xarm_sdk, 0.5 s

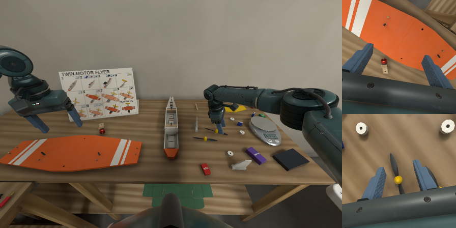R 560 -272 53, -19 -40 -90, -88 48 -2, 52. L 408 373 215, 2 0 -100, -29 96 0, 91. Base. Head 0 38. Camera 116 1 495, 79 0 -62, 0 -100 0
right.set_servo_cartesian([559.6, -271.5, 53.4, -178.5, -26.2, -119.0])
right.set_gripper_position(399)
left.set_servo_cartesian([407.6, 373.1, 215.1, -179.8, 1.1, -163.3])
left.set_gripper_position(705)
base.move(0.0, 0.0, 0.0)
head.move(0.0, 38.0)

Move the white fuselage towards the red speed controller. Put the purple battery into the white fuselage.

right.set_servo_cartesian([467.0, -348.9, 69.1, -179.0, -9.1, -144.2])
left.set_servo_cartesian([467.4, 271.6, 192.5, -179.6, 4.7, -167.7])
left.set_gripper_position(680)
